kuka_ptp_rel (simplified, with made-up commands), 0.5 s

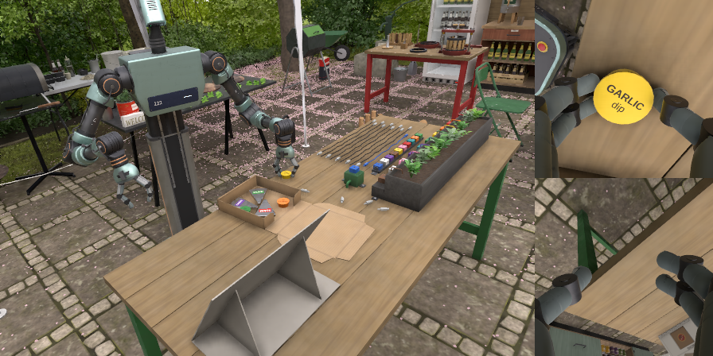R joints -5 38 127 42 -95 -42, 431 -300 149, 30 14 -94, 37 90 25, 59, tips 0 -38 146, 12 37 147, -12 37 147. L joints 0 28 100 28 -98 -142, 417 376 19, 0 0 -100, 84 55 0, 44, tips 0 32 146, 12 -29 147, -12 -30 147. Torso joints 748. Base. Camera 1671 -468 832, -76 44 -48, 54 84 -8

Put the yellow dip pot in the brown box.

L: PTP_REL {A1 0.11, A2 1.30, A3 2.30, A4 1.50, A5 -1.99, A6 1.35}
L: GRIP(27.4)
L: SET_thumb({thumb_x 0.0, thumb_y -5.2, thumb_z -0.8})
L: SET_index({index_x 0.0, index_y 5.4, index_z -2.2})
L: SET_middle({middle_x 0.0, middle_y 5.4, middle_z -2.2})
